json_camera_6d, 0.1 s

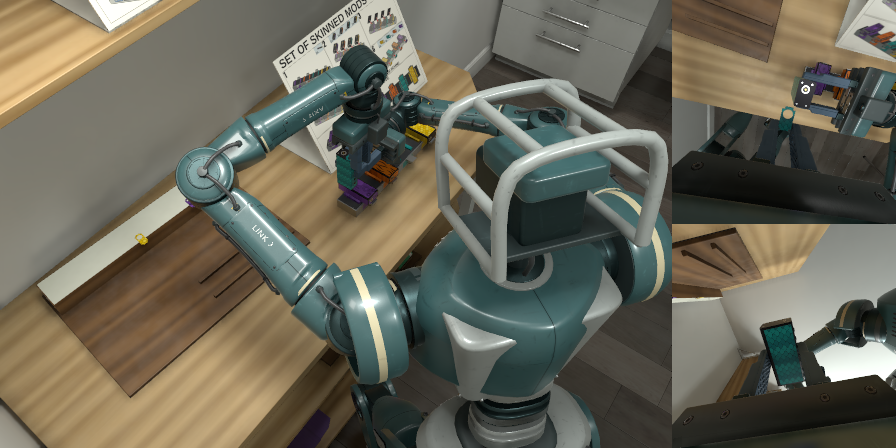R 28 -117 1201, -62 64 -45, 79 48 -39, 37. L 46 -120 1112, 1 60 80, 62 -63 47, 17. Base. Camera 1876, -3 -60 -80
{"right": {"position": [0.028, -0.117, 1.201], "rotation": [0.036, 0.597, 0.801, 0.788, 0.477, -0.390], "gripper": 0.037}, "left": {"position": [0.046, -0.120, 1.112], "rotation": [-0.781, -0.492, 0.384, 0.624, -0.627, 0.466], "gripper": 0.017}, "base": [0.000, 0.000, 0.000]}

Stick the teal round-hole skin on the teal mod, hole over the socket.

{"right": {"position": [0.028, -0.117, 1.200], "rotation": [0.035, 0.597, 0.802, 0.788, 0.477, -0.389], "gripper": 0.000}, "left": {"position": [0.055, -0.128, 1.120], "rotation": [-0.780, -0.493, 0.385, 0.626, -0.629, 0.461], "gripper": 0.015}, "base": [0.000, 0.000, 0.000]}
